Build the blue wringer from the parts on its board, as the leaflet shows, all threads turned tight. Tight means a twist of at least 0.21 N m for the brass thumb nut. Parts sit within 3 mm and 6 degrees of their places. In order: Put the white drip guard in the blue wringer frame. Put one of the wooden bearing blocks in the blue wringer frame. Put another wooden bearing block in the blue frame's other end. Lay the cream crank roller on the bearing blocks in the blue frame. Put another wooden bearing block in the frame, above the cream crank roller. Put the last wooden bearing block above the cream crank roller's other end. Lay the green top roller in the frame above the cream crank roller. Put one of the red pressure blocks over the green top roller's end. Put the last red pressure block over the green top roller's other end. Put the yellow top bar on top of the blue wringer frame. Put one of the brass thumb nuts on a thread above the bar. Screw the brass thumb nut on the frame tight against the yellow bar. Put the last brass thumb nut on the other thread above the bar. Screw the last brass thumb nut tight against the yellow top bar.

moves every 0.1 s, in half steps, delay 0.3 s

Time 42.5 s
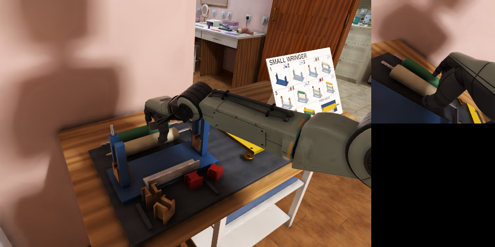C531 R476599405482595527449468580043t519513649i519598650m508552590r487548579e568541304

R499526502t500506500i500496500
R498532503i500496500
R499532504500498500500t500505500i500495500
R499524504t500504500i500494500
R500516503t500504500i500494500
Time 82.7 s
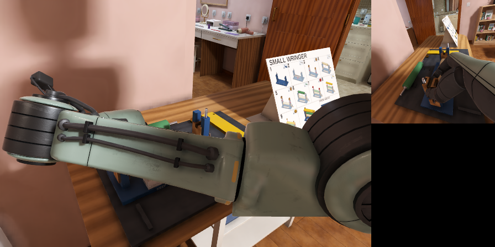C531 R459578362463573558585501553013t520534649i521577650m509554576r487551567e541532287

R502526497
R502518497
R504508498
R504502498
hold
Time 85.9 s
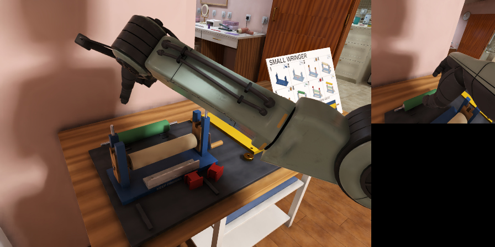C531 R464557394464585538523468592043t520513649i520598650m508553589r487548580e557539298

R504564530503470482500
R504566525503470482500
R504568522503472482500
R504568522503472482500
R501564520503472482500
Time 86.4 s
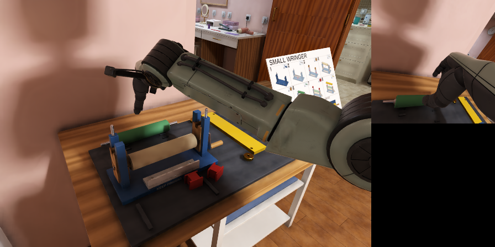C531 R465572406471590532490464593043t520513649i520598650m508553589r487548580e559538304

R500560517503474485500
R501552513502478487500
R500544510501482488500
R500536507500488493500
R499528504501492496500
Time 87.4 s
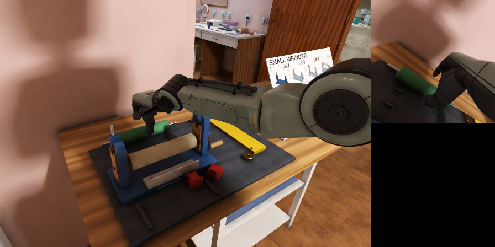C531 R464599415483595527449468580043t520513649i520598650m508553589r487548580e555531317

R502510501t500505500i500495500
R502520504
R504520505502502501500t500504500i500495500
R505514503t500504500i500495500
R506512499t500504500i500494500
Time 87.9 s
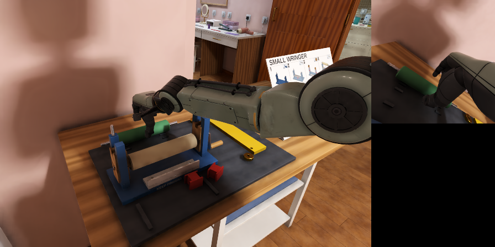C531 R464601416483595527449468580039t520516649i520596650m508553589r487548580e553529319

R508504496503500500500t500504500i500494500
R509498491503502500500t500504500i500494500
Rt500504500i500494500
Rt500504500i500494500
Rt500505500i500498500
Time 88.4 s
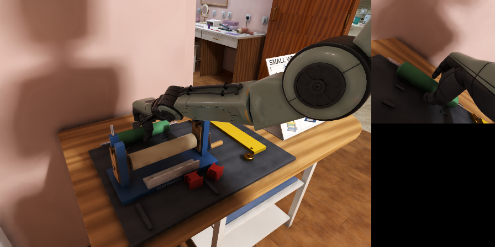C531 R463607418483594529449467580030t520522649i520588650m508553589r487548580e549524323

Rt500505500
Rt500509498i501489497m500500499r500500499
Rt501519495i503476493m500500496r500500497
Rt501513497i502484496m500500498r500500498
R514486490499498502500t500502500i500500501m500500501r500500501
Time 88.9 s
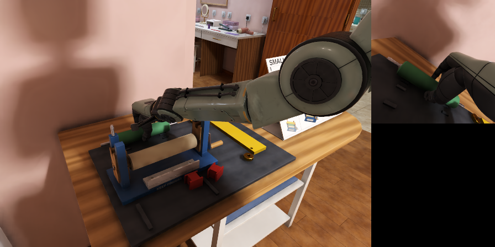C531 R462607418483594529450466580024t520526649i520585651m508553589r487548580e548523323

R514486490498498503500t500499501i500504501
R514486490498498503500i500504501
R516484492498500503500t500498500
R515480493499500502500i499502500
R514478490499498502500t500496499i499505499
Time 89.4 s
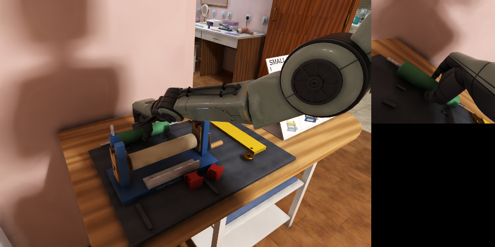C531 R462607418481594528450467580024t519526649i520586651m508553588r487548579e549524323

R513476489t500493500i499507499m500500501
R513476489t500491500i500509499
R511470488500500497500t500491500i500508500
R511466488499498494500t500495500
R509474491
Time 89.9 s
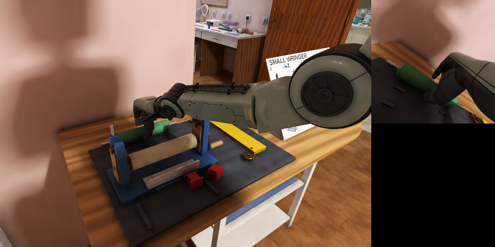C531 R463604417479594526449467580031t519522649i519591650m508553589r487549579e553527321

R506488495
R505498496501500498500
hold
hold
hold
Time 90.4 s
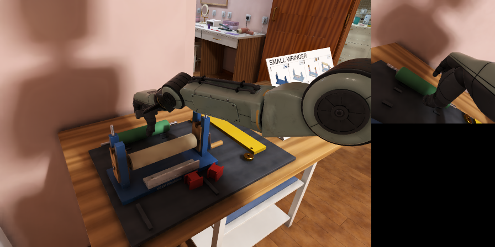C531 R465598416481595525448469579043t519514649i519598650m508553590r487549579e556531317

R503510500t500503500i500499500
R502522504500502500500t500506500i500495500
R501526506502502501500t500506500
R500522503t500505500i500495500
R506514499503502500500t500504500i500495500
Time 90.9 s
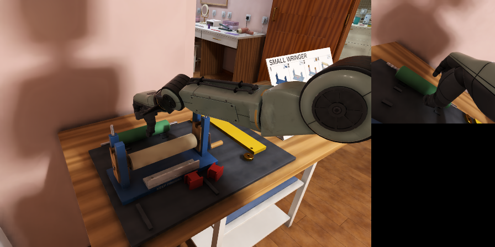C531 R465600416482595526448469579041t519515649i519598650m508553590r487549579e555530318

R510502500504504501500t500504500i500494500
R512498496504504501500t500504500i500494500
R510496490t500504500i500494500
R509496484502500501500t500504500i500494500
Rt500505500i500494500
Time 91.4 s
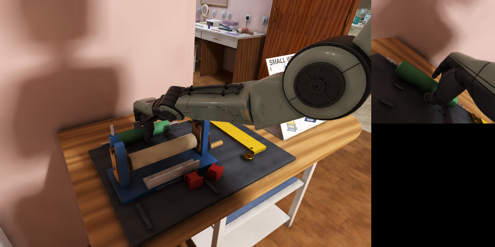C531 R463607419482594529450466580029t519523649i520589650m508553590r487549579e549524323

Rt501500500i501493500
R514488488t502508498i501491498m500500499
Rt503520495i503479494m500500496r500500497
Rt504532491i505470490r500500496
Rt503532491i505469490m500500496
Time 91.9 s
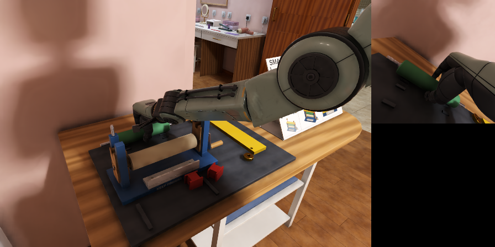C531 R462608419482594530450465579024t518525649i520584651m508553589r487549579e548522324

Rt502521495i503480494m500500499r500500499
R515484486499500502500t500504499i500495499m500500501r500500502
R516484487498498503500t500499500i500501500m500500502
R515484489498498503500t500498500m500500502r500500502
R516482492i500501500
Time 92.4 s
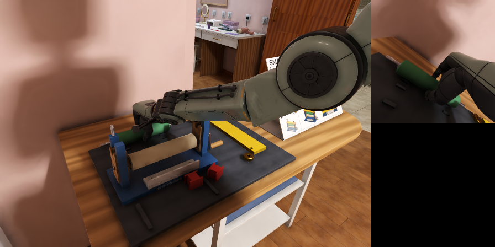C531 R462608418481594529450465580022t519527648i520584650m508553585r487549576e548522324

R518478496497500500500t500498500
R520478497t500496500i499503500
R516478492498498499500t500492500i499508500m500500501r500500501
R512480484497496500500t501489500i500511500m500500502
R510482485i500510499r500500501
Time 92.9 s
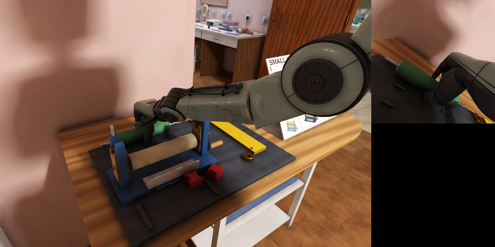C531 R463607419480594527450467580027t518523648i520586650m508553587r487549578e550524323

R510484490t501496500r500500501
R509486491
R507484493500498500500i500501500
R510474490498498496500
R511464488497498493500
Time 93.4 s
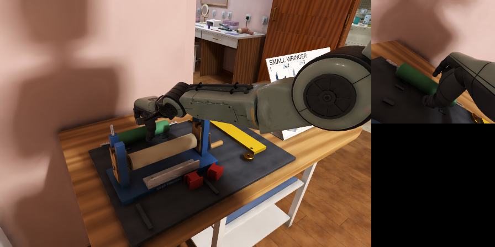C531 R464604417479595525449468579043t519513648i520598649m508553589r487549579e553528321

R508470489
R506486492
R503496495501500498500
R502498497
hold
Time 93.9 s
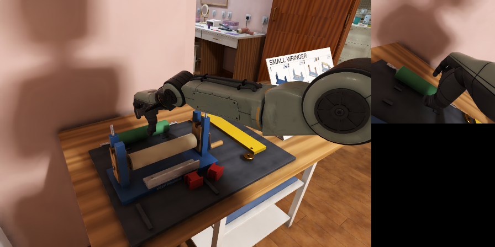C531 R465598415482596523446470579043t520513648i520599650m508553589r487549580e556531317

hold
R500510500502502501500t500504500i500496500
R498524503t500506500i500494500
R498530503502502501500
R500526503503502500500t500505500i500495500
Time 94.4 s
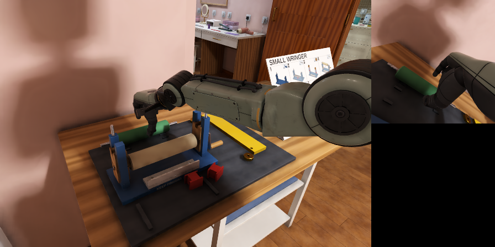C531 R465599416482595524447470579042t520514648i520598650m508553589r487549580e556530318

R506516502503504500500i500496500
R510504503504504501500t500503500i500496500
R510498497504502501500t500503500i500496500
R507496490t500503500i500496500
R509496484t500504500i500496500
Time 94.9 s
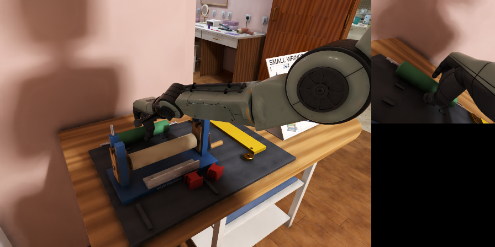C531 R464607418483595527449468580031t519521648i520590650m508553589r487549580e550525323

R510492485500500503500i500497500
Rt500504500i500496500
R516488487500500500500i500501500
Rt501504500
Rt500501500i500498500
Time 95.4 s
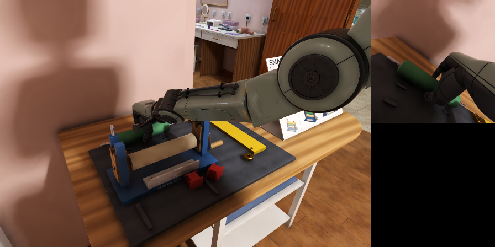C531 R462608418481594528449467579025t519525648i520586650m508553589r487549580e548522324

Rt501512498i502485498m500500498r500500498
Rt502523494i503473493m500500496r500500496
R513486489501500498500t503530491i505469490
Rm500500496r500500496
Rt503531491i505469490m500500496r500500497
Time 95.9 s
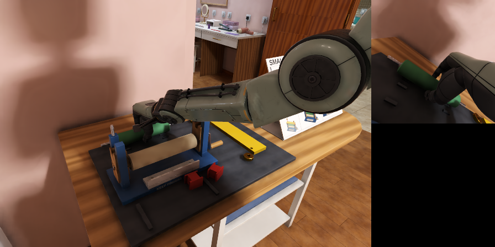C531 R463608418482594528449467579022t519528648i520585650m508553588r487549579e548523324

Rm500500496r500500497
Rm500500496r500501497
R516482492m500500496r500501497
R516478494498500499500
R513474492497498500500m500500497r500501497
